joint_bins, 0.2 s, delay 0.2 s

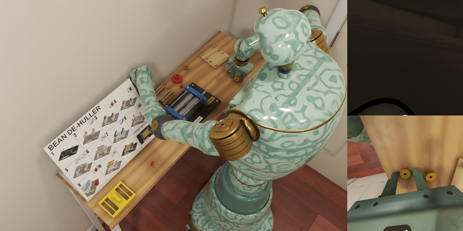R joints 52 66 -88 119 79 -80 -7, 309 -303 22, 0 0 -100, 100 0 0, 39. L joints 53 6 -49 54 73 -107 67, 542 111 27, 0 -1 -100, 0 -100 1, 39. Torso joints 434. Base. Camera -138 708 1286, 36 -42 -83, -76 -65 0

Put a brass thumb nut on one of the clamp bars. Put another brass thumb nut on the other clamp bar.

128 128 128 128 128 128 128 91 128 128 128 127 128 129 127 91 128 128 128 128
